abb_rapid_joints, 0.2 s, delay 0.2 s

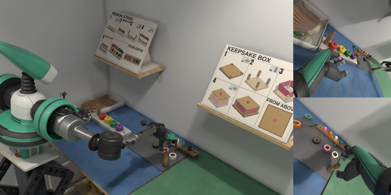R joints 74 92 -81 99 79 -39 15, 493 -485 121, 1 1 -100, 100 -4 1, 42, tips 15 18 124, 24 75 126, 7 75 125, -10 40 66, -22 39 60. L joints 0 13 5 108 73 -63 29, 460 106 90, -6 -97 -24, -96 -1 26, 22, tips 15 -28 124, 21 -66 126, 4 -66 125, -13 -66 122, -27 -68 109. Torso joints 243. Base. Camera -641 -1279 1165, 68 56 -47, 64 -77 1
T_ROB_R: MoveAbsJ [74.1,91.7,-81.3,99.4,79.4,-38.7,15.5], vmax, fine, tool0;
T_ROB_R: g_MoveTo 42.3;
T_ROB_R: Set_thumb [15.2,18.1,124.2];
T_ROB_R: Set_index [23.6,75.4,125.7];
T_ROB_R: Set_middle [6.7,75.4,125.4];
T_ROB_R: Set_ring [-10.1,39.7,65.5];
T_ROB_R: Set_little [-21.5,39.3,59.6];
T_ROB_L: MoveAbsJ [0.0,13.0,4.6,107.9,73.5,-63.3,29.0], vmax, fine, tool0;
T_ROB_L: g_MoveTo 22.1;
T_ROB_L: Set_thumb [15.0,-28.4,123.9];
T_ROB_L: Set_index [21.0,-65.5,125.8];
T_ROB_L: Set_middle [4.0,-65.6,125.0];
T_ROB_L: Set_ring [-12.7,-66.0,121.7];
T_ROB_L: Set_little [-27.3,-67.9,109.2];
Set_torso [242.9];
Set_base [0.0,0.0,0.0];

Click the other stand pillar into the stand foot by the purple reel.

T_ROB_R: MoveAbsJ [73.2,91.1,-81.9,98.9,78.7,-37.3,16.0], vmax, fine, tool0;
T_ROB_R: g_MoveTo 42.2;
T_ROB_R: Set_thumb [15.3,18.8,124.2];
T_ROB_R: Set_index [23.3,75.0,125.2];
T_ROB_R: Set_middle [6.2,75.5,125.4];
T_ROB_R: Set_ring [-10.1,39.7,65.6];
T_ROB_R: Set_little [-20.6,38.7,59.8];
T_ROB_L: g_MoveTo 22.3;
T_ROB_L: Set_index [21.2,-65.3,125.2];
T_ROB_L: Set_middle [3.9,-66.4,125.4];
T_ROB_L: Set_little [-27.2,-68.1,109.3];
Set_base [-0.2,0.1,0.0];
